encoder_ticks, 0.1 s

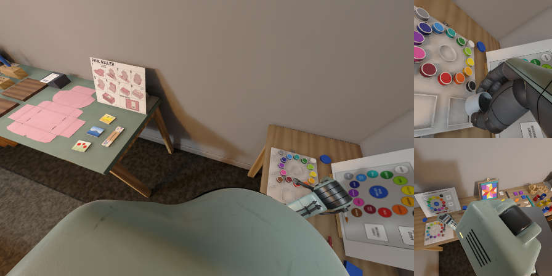R joints 38 7 125 -1 -93 -24, 472 -307 87, -9 -25 -96, 94 -34 0, 36, tips 19 27 148, 31 82 150, 7 82 149, -13 51 67. Torso joints 576. Base. Camera 92 36 765, 49 29 -82, 51 -86 0
2477,2133,3469,2037,991,1780,36,19,27,148,31,82,150,7,82,149,-13,51,67,576,0,0,2048

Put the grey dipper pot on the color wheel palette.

2384,2166,3420,1992,1006,1841,22,23,55,140,29,66,145,7,69,145,-13,51,67,576,0,0,2048
